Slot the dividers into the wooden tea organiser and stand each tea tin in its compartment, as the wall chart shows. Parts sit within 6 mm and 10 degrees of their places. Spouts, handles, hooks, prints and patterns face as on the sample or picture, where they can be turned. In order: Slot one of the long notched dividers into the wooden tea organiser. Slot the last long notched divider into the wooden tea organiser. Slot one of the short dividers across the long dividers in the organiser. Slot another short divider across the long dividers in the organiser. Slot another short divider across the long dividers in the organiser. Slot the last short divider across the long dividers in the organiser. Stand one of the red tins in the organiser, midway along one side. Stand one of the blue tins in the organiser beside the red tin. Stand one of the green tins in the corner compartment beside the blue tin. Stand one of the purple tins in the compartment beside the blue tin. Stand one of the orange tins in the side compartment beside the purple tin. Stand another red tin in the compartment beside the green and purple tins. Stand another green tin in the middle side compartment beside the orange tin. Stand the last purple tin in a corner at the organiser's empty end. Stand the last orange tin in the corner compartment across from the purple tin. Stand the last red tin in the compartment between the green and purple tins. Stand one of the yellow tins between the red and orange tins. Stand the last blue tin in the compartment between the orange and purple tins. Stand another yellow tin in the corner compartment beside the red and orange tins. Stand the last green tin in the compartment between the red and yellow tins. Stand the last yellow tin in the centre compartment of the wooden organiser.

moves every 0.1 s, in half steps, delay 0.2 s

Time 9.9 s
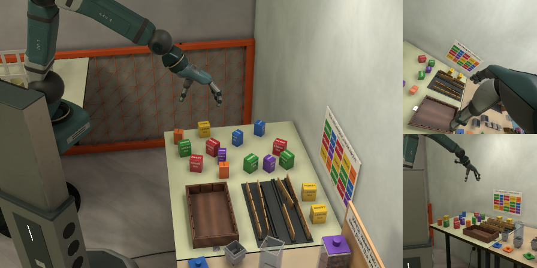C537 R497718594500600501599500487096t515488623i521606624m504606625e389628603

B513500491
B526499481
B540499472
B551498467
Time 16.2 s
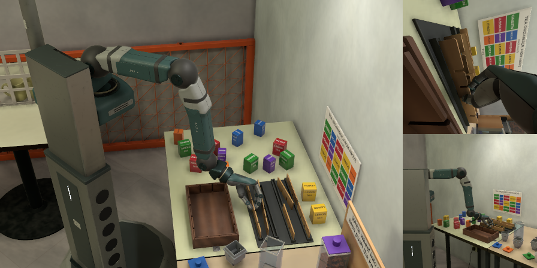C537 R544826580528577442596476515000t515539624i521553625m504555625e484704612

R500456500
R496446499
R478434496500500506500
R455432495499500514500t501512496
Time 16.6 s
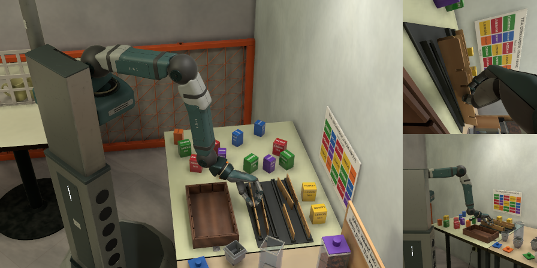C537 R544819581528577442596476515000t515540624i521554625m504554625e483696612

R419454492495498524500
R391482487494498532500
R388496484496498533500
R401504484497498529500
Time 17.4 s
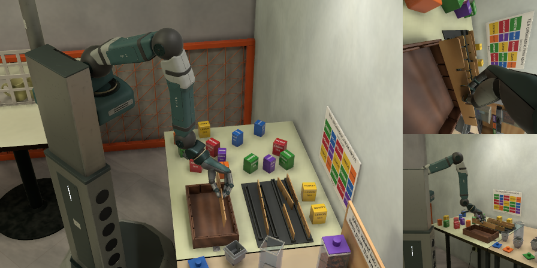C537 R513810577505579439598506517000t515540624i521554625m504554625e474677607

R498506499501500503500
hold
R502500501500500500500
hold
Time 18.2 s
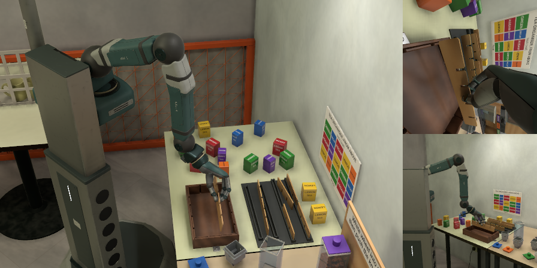C537 R512813577504579439598508517000t515540624i521554625m504554625e474679606

R504518500500496506500
R502516501
R500516500
R496518499
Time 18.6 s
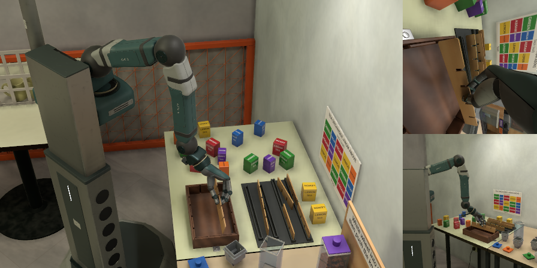C537 R513816577502579439597513520000t515540624i521554625m504554625e475682606

R494520500
R494524500
R496530500
R496526500500500500500
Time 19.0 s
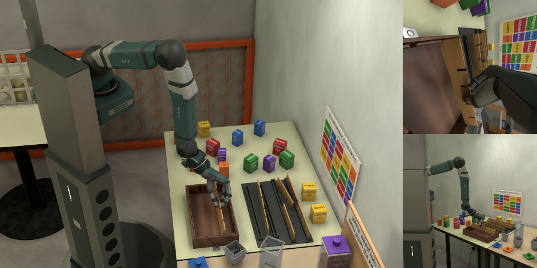C537 R512820577502579439597513520000t515540624i521554625m504554625e476686605

R498524499
R500518500
R500510500
R500506500
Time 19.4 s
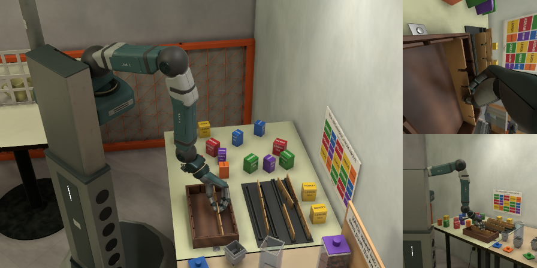C537 R512826576502579439597513520000t515539624i521554625m504553625e477690604

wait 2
Rt500510496i500495498m500498499
Rt500503499i500498500m500499500
Rt500499500i500501500m500501500
Rt500497500i500503500m500504500
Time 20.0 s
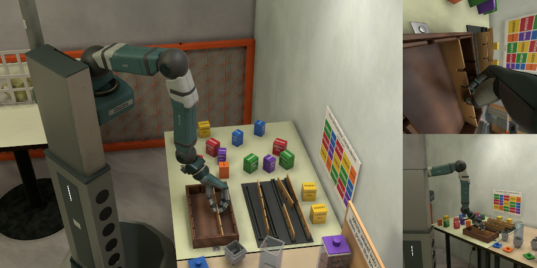C537 R512826576502579439597513520000t515539624i521554625m504553624e477691604

Rt500495500i500505500m500506500
Rt500495500i500507500m500507500
Ri500504500m500505501
hold
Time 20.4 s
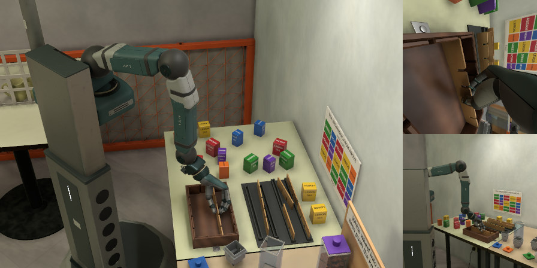C537 R512827576502579439597513520009t515534624i521559625m504558624e477691604

R500496500
R500480500
R500464500
R499460502
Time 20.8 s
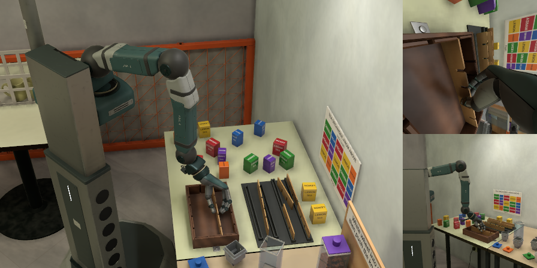C537 R512825576502579439597513520013t515532624i521561625m504561625e477689604

R500464500
R500480500
R501494498
R498500499
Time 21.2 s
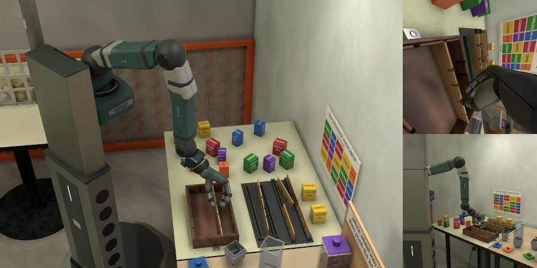C537 R512818577502579439597513520013t515532624i521561625m504561625e475683605

hold
R502500501
R518496509500500494500
R538490519503500488500
R568486525504500480500
R596484525505500476500
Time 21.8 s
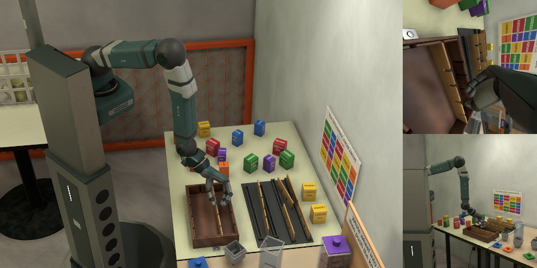C537 R514817578504579439597510520013t515532624i521561625m504561625e476683607

R614484517506500479500
R621486505506500481500
R613490497505500483500
R598498498503500486500
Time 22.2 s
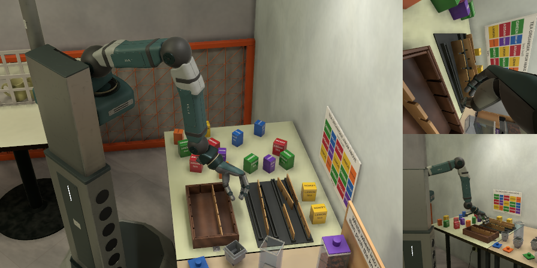C537 R536814581516580442598495520013t515532624i521561625m504561625e481687613

R560514500
R525526501501500496500
R506522502
R501512503
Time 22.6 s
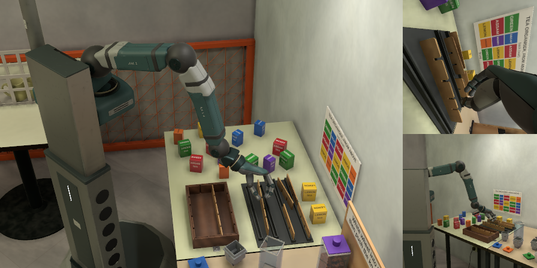C537 R553815580522580444597487519013t515532624i521561625m504561625e484694614

R499504502
R499502502
hold
R500500500
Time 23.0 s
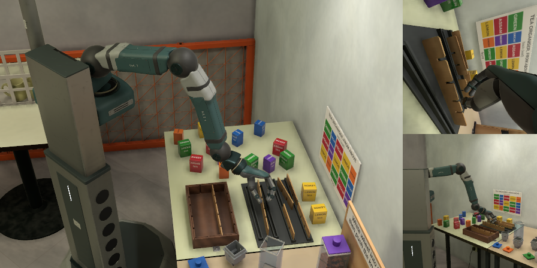C537 R554818581523580444597486519013t515532624i521561625m504561625e484696614

R500502500
R499512502
R497524501
R499528502
R499528502
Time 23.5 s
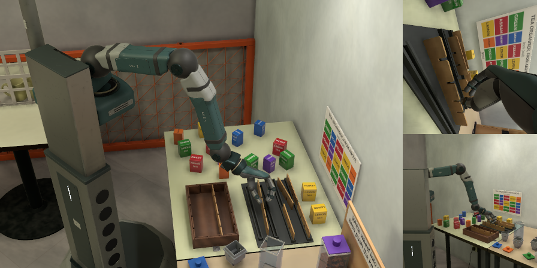C537 R553820581523580444597486519013t515532624i521561625m504561625e484698614

R500524500
R498522499
R500512500
hold
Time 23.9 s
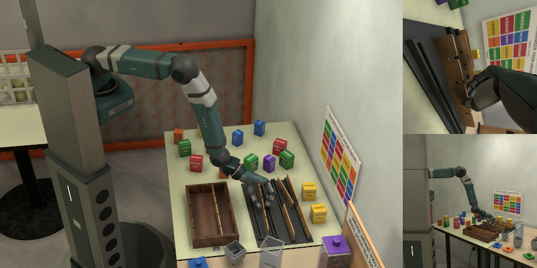C537 R553826581523580444597486519013t515532624i521561625m504561625e485703614

hold
Rt501506500i500497500m500495500
hold
Ri500496501m500495500
Rt500505500i500496501m500494500
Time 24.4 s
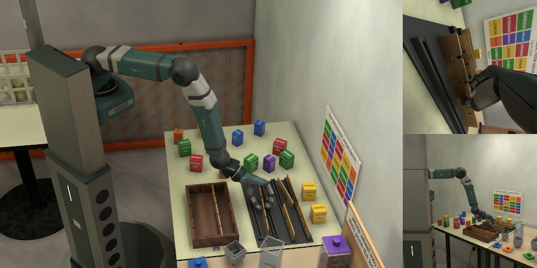C537 R553826581523580444597486519009t515535624i521559625m504559626e485704614

Rt500504500i500495500m500495500
Rt500501500i500493500m501499500
Rt500505498i500496498m501499498
Rt501510496i500494497m501497498
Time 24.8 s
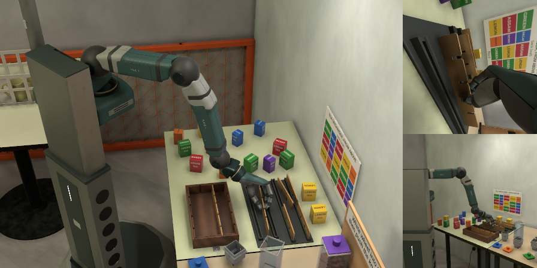C537 R553826581523580444597486519001t515538625i521555626m503554626e485704614

Rt501515494i500493496m500496497
Rt501513495m500496498
Rm500495498
Ri499492497
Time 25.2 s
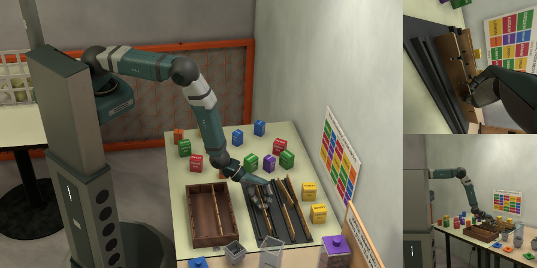C537 R553827581523580444597486519000t516540624i521554625m504554625e485704614

hold
R500498500
R500486500
R500474500
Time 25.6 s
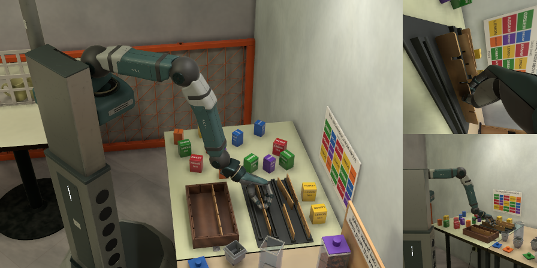C537 R553826581523580444597486519000t516540624i521554625m504554625e485704614

R500460500
R500446500
R500426500
R500412500
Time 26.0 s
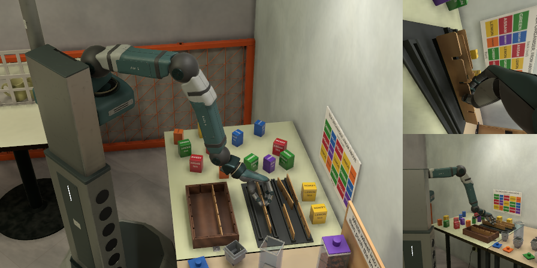C537 R553820581523580444597486519000t516540624i521554625m504554625e484696614

R494404498507506503500
R487408495519514506500
R480430492533524509500
R471452491543534511500
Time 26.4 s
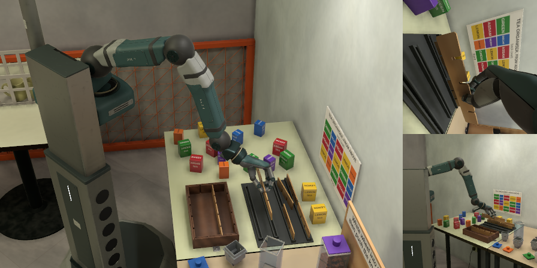C537 R552801581520582447598486516000t516540624i521554625m504554625e478677616

R468472489547540512500
R468482487545544511500
R468490487542544512500t502513495i499493497
R467496487541546512500
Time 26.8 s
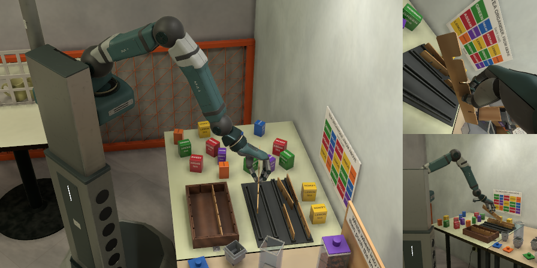C537 R546792580503596472599493487000t516540624i521554625m504554625e472667615

R468498487540548514500
R468500489537548515500
R466500489535550514500
R466500489533552515500
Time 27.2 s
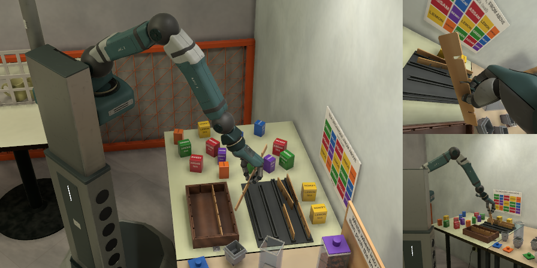C537 R538791579490599504588511453000t516540624i521554625m504554625e470666612

R464500488530552516500
R463502490528552516500
R463502490526554517500
R463502490525554518500
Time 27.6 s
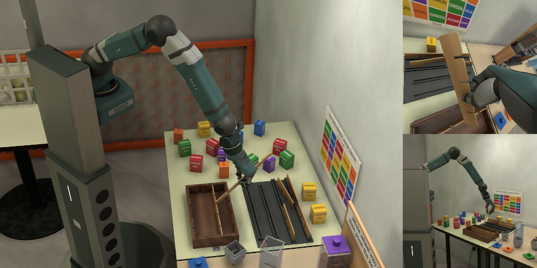C537 R530791578486593533562534429000t516540624i521554625m504554625e468666609

R462504492524554520500
R462502492522554521500
R462502493519556523500
R461502495516556524500
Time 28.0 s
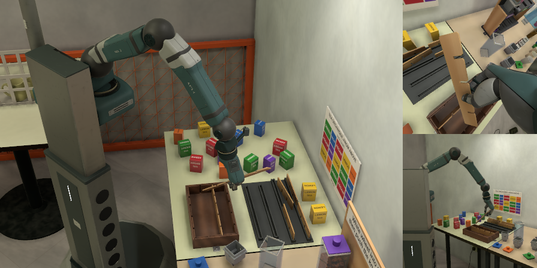C537 R522792577492584554523554419000t516540624i521554625m504553625e467668605

R461502495516554526500
R463500496513554527500
R462502498512554529500
R464502499510554530500
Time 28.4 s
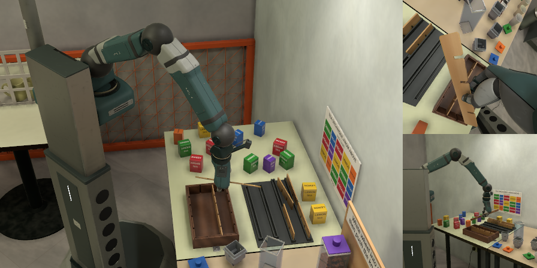C537 R514792577503576565479564426000t516540624i521554625m504553625e466670602

R464502499509552532500
R464504499506552535500
R463510500505550536500
R463516500502548538500
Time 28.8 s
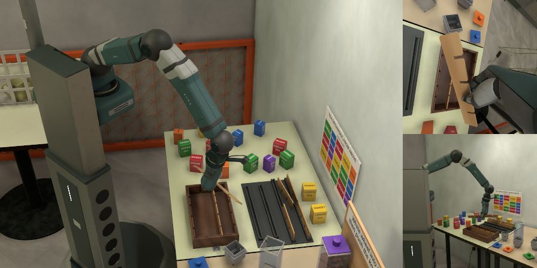C537 R506792576513573567438559448000t516540624i521554625m504553625e466674598

R465532501500546537500
R471548502499538534500
R482562502500524522500
R493570502500510511500
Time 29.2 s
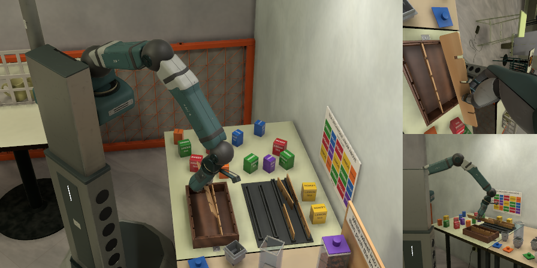C537 R498797576516576563411538477000t516540624i521554625m504553625e467684594

R497560501
R500544500
R500524500498500499500
R500512500
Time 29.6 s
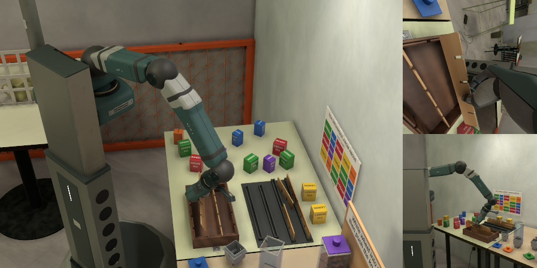C537 R497811576515577562406531484000t516540624i521554625m504553625e469695591

hold
hold
hold
R497506503498494493500
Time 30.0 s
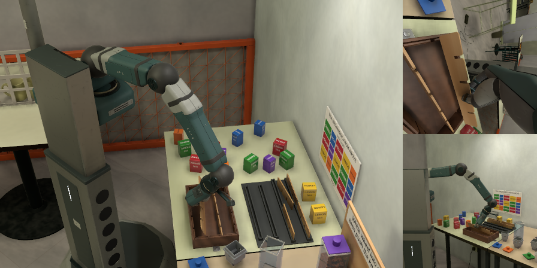C537 R497813576516577561406531484000t516540624i521554625m504553625e469696591

R494514504497490486500
R495516502498490484500
R497514503496490488500
R499514502498494493500
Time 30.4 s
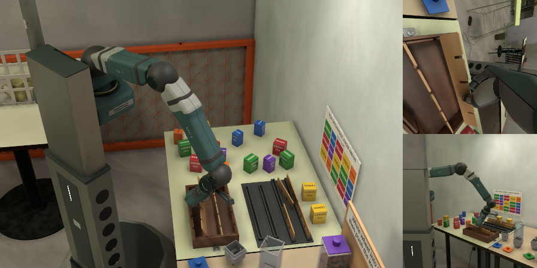C537 R496815576518577561410537479000t516540624i521554625m504553625e469694591

R502516501
R508516501
R516514504500498500500
R516522504
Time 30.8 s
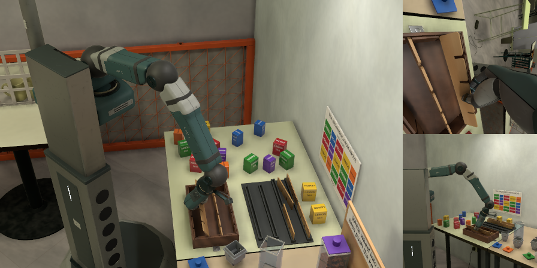C537 R496818576519577561412541475000t515540624i521554625m504553625e469695591

R512528503500498500500
R508522501
R504512500
hold
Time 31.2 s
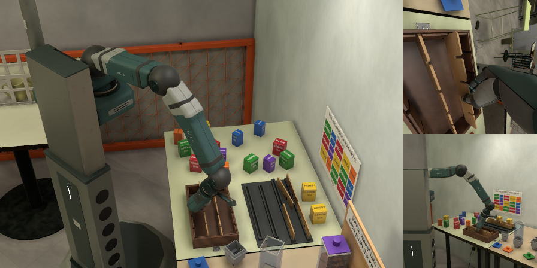C537 R499823577518577562412541474000t517539624i521556625m504551624e471700592

hold
Rt499513495m500499499
hold
R500502500t499510497i500493498m500499500
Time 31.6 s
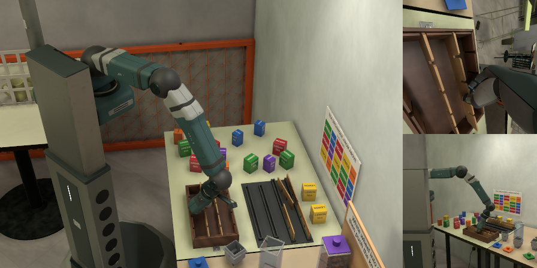C537 R499823577518577562412541474000t518539624i521556625m504551624e471701592

Rt500503499i500498499m500499500
Rt500499500i500501500m500501500
Rt500497500i500503500m500503500
Rt500495500i500505500m500505500
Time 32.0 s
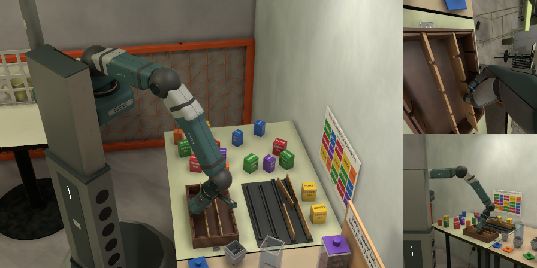C537 R499824577518577562412541474000t518539624i521557626m504551624e471701592

hold
Rt500498500
Rt499499500i500500499m500504501
R498496499t498499500i500499500m500504501
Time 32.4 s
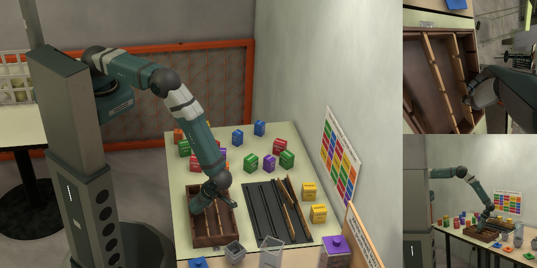C537 R499824577518577562413541474009t518534624i521562626m504556624e471701592

R500482500m500504501
R500468500501498498500
R500462500500492494500t499499500
R500466500499484487500
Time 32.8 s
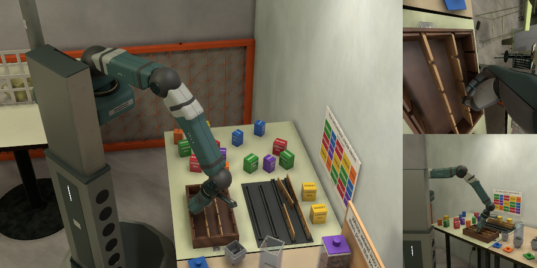C537 R499821577518577562413541474012t516534624i521561625m504560625e470698592

R502478501500470474500
R504492501499454465500
R504498501496448462500
R504498501493444463500
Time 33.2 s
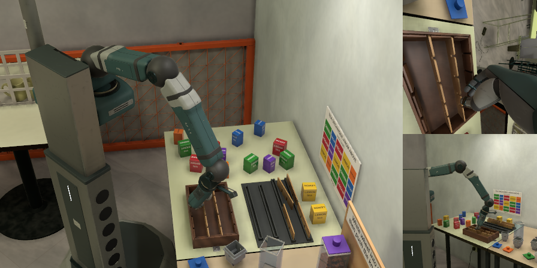C537 R499815577518574564426553459013t516533624i521561626m504561625e468688593

R506498502490442466500
R506498502487442469500
R507498505484442470500
R507498505482440474500
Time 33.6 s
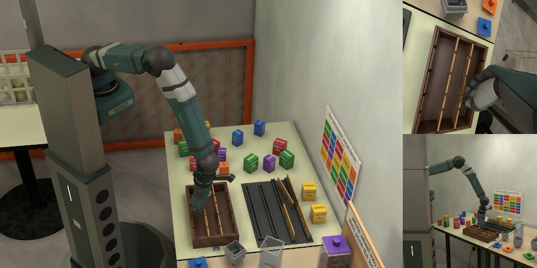C537 R500815577509575566466565432013t516533624i521561626m504561625e466681595

R505498504480440475500
R504496506477442478500
R503496508476442480500
R506496507472440483500
